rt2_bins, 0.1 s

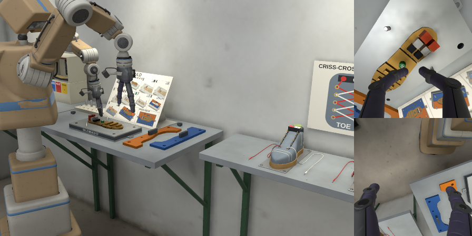R 327 -346 255, 0 0 -100, 0 100 0, 126, tips 0 -74 146, 0 74 147. L 382 189 82, 14 -5 -99, 33 95 0, 19, tips 0 19 145, 0 -17 145. Base. Camera -139 -1639 593, 45 85 -28, 88 -47 0

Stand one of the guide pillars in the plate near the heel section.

0 128 128 128 128 128 128 0 128 128 128 128 128 128 130 147 131 127 127 130 203 128 128 128 128 128 128 128 128 128
